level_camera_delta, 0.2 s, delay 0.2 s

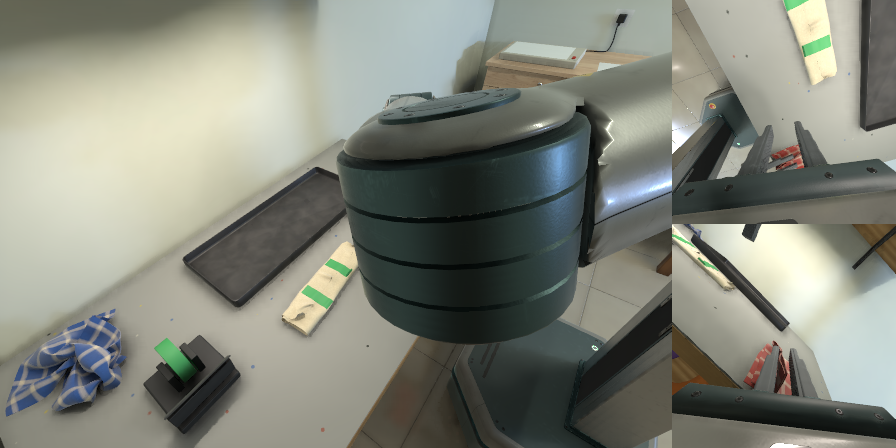R 289 563 643, -84 7 53, 39 -59 71, 19. L 137 456 495, 16 97 21, -67 -5 74, 40. Base. Camera 1378, -3 67 74, 100 5 0

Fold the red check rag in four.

R493499490503500499500 L500500500 B500500500
